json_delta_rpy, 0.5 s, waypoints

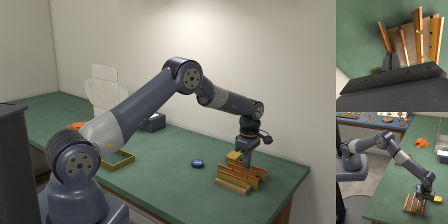R 551 -392 861, 0 -1 -100, -94 35 -1, 5. Base. Camera -490 -441 1412, 89 31 -32, 33 -94 0

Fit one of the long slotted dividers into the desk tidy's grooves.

{"arm": {"position": {"x": -0.1, "y": 0.7, "z": 14.9}, "grip": 0.00}, "base": {"forward": 0.0, "left": 0.1, "turn_left": 0.0}}
